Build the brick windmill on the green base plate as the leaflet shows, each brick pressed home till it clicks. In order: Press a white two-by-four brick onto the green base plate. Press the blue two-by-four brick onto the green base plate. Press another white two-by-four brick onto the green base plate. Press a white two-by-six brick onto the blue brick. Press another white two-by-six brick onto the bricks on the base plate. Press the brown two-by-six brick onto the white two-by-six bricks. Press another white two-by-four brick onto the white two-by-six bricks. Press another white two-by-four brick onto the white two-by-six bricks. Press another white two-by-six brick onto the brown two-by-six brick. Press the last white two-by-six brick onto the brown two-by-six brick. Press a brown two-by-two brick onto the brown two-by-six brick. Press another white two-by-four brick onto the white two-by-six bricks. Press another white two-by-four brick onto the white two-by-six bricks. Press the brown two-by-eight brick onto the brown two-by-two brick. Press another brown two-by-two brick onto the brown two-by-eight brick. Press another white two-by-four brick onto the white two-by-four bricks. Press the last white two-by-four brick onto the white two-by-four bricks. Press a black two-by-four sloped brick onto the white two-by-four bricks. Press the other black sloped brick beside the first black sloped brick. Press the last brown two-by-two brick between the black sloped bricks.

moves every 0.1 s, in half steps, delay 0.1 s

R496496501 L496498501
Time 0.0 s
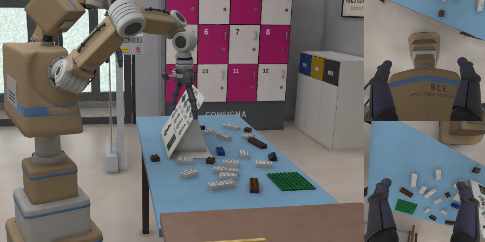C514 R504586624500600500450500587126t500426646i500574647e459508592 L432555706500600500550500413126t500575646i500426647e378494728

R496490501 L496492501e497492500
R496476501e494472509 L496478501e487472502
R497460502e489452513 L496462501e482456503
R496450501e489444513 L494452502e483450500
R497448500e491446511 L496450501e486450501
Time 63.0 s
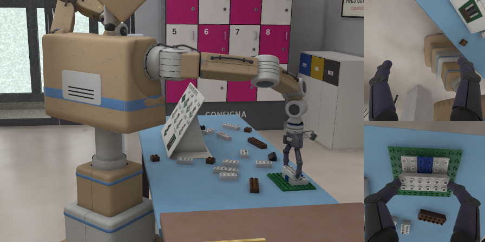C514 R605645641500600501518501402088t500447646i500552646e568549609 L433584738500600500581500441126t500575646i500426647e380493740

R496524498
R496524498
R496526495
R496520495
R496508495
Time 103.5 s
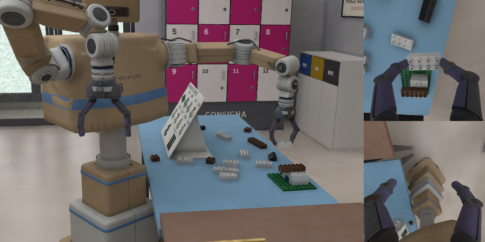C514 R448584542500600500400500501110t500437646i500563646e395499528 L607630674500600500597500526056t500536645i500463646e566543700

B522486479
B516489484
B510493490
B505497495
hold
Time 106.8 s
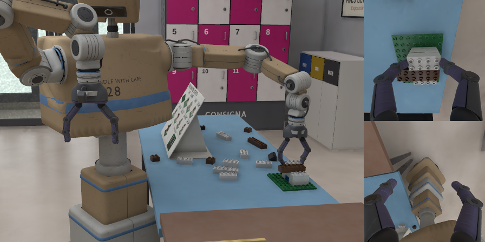C514 R443584530500600500400500508110t500437646i500563646e391499521 L608641650499600500598501520056t500536645i500463646e571547680

L497524500
L497524500
hold
L497508502
L497498502
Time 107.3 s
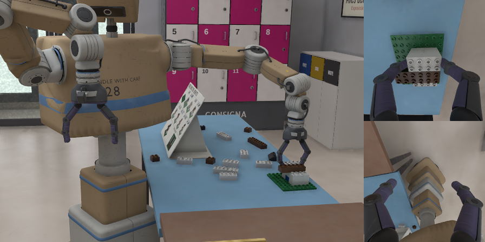C514 R443584530500600500400500508110t500437646i500563646e391499521 L608642650499600500598501520056t500536645i500464646e571547680

L497498502
hold
hold
hold
L497496500t500472492i500540486
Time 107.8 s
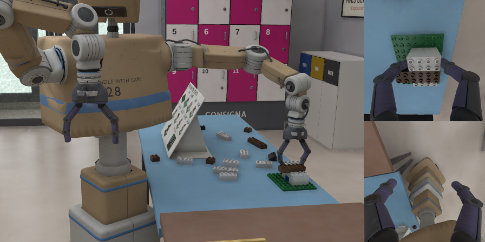C514 R443584530500600500400500508110t500437646i500563646e391499521 L608642650499600500598501520056t500536645i500463646e571547681

L497492500t500490499i500515498
L497490500t500501500i500499500
L497488502t500503500i500497500
L496486501t500505500i500496500
L497486500t500510500i500491500
L498486501500500497500t500508500i500492500
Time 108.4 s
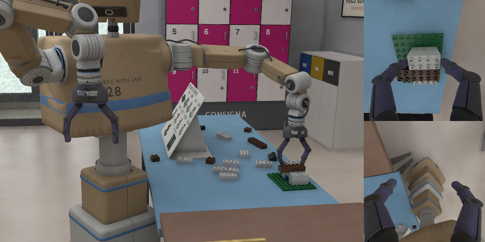C514 R443584530500600500400500508110t500437646i500563646e390499521 L608640650499600500598501520063t500540645i500460646e571546681

L498482504500502497500t500505500i500495500
L499462516500508500500t500501500i500499500
L500450527500516500500
L501482542500528500500
L502524548500536500500
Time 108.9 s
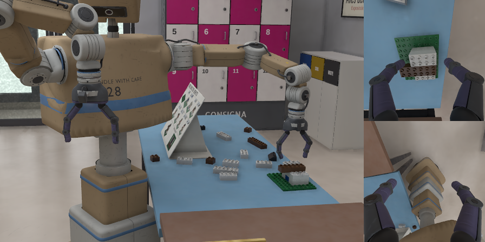C514 R443584530500600500400500508110t500437646i500563646e391499521 L609632654500600500599500511077t500548646i500453646e570543687

L503536538500530500500
L501526522500520500500
L497512510
hold
hold
